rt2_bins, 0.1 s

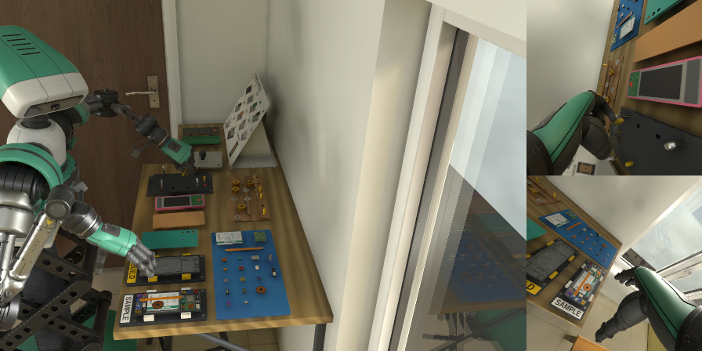R 322 -435 1029, 0 0 -100, 100 0 0, 96, tips 15 -12 123, 21 106 124, 4 106 125, -13 107 122, -28 104 102. L 460 196 928, 27 33 -90, -78 62 -1, 0, tips 17 -36 106, 19 -54 108, 6 -44 65, -10 -42 57, -21 -41 52. Base. Camera 495 -1339 1761, 13 87 -48, 99 -14 3

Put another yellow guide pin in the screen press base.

0 128 128 128 128 128 128 0 128 128 128 128 128 128 128 128 128 128 128 128 128 128 128 128 128 129 132 124 116 255 128 128 128 128 128 128 128 128 128 128 128 128 128 128 128 128 128 128
